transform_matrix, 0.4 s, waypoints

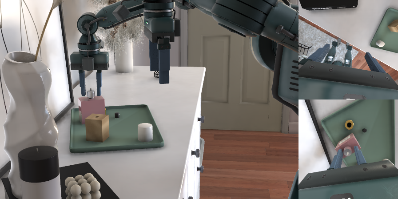R 550 -474 1061, 1 -1 -100, -98 19 -1, 37. L 415 -38 1217, 0 0 -100, 0 -100 0, 110. Base. Camera 598 1008 1467, -14 -95 -28, -99 16 -2
right matrix: -0.193 -0.981 0.006 0.550 -0.981 0.193 -0.013 -0.474 0.012 -0.008 -1.000 1.061; gripper: 0.037
left matrix: 1.000 0.002 0.000 0.415 0.002 -1.000 -0.001 -0.038 0.000 0.001 -1.000 1.217; gripper: 0.110
base: 0.000 0.000 0.000

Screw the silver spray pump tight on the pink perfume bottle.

right matrix: 0.163 -0.987 0.003 0.551 -0.987 -0.163 -0.013 -0.475 0.014 -0.001 -1.000 1.063; gripper: 0.000
base: -0.001 0.000 0.000
